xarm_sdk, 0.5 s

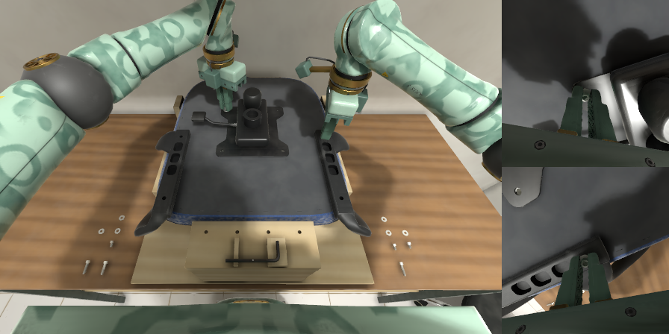R 485 -178 1035, 0 0 -100, 97 -25 0, 9. L 606 70 1019, -1 -1 -100, -53 -85 1, 9. Base. Head 0 54. Camera 132 0 1385, 58 0 -81, 0 -100 0
right.set_servo_cartesian([485.5, -177.7, 1035.1, -179.8, 0.1, 75.7])
right.set_gripper_position(68)
left.set_servo_cartesian([605.7, 69.5, 1018.8, 179.3, 0.1, -32.2])
left.set_gripper_position(66)
base.move(0.0, 0.0, 0.0)
head.move(0.1, 54.3)

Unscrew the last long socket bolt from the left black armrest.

right.set_servo_cartesian([485.3, -177.8, 1035.5, -179.8, 0.0, 86.6])
right.set_gripper_position(2)
left.set_servo_cartesian([605.2, 70.4, 1019.2, 179.6, 0.1, -21.6])
left.set_gripper_position(3)
base.move(-0.1, 0.0, 0.0)
